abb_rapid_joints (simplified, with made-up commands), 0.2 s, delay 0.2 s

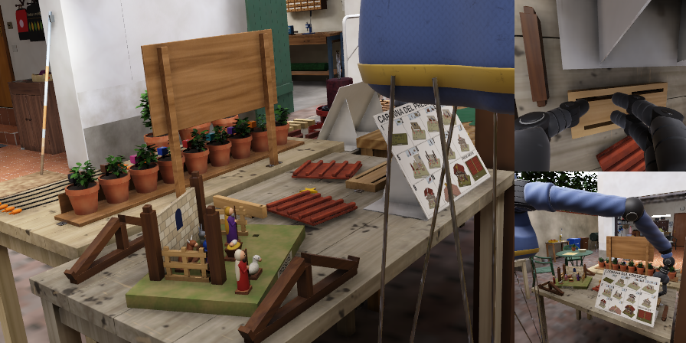R joints 81 57 -125 52 -57 37 0, 701 -757 100, -10 29 -95, 0 96 30, 33, tips 0 -28 176, 15 27 178, -15 27 178. Torso joints 912. Base. Camera -355 817 554, 73 -64 -26, -67 -73 -9
MoveAbsJ [80.9,57.3,-125.2,52.3,-56.6,37.3,0.4], v10, fine, tool0;
g_MoveTo 32.9;
Set_thumb [0.0,-28.5,176.2];
Set_index [15.2,26.8,177.9];
Set_middle [-15.2,27.1,178.0];
Set_torso [912.1];
Set_base [0.0,0.0,0.0];

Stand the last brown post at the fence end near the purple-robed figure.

MoveAbsJ [75.8,55.6,-125.3,40.7,-54.3,39.3,-9.9], v300, fine, tool0;
g_MoveTo 33.1;
Set_thumb [0.0,-28.4,176.1];
Set_index [15.2,27.3,177.9];
Set_middle [-15.2,27.6,177.9];
Set_torso [910.5];
